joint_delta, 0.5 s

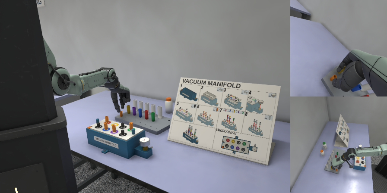R joints 47 19 68 3 -46 -3, 535 -457 73, 5 -4 -100, 70 -71 7, 14, tips 20 33 149, 20 80 150, 8 52 90, -14 49 80. Torso joints 806. Base. Camera -722 -107 545, 88 -35 -31, -39 -92 -6

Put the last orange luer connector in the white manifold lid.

R500509447502545497499t500500500i500499500m500500500r500500500 B500500500
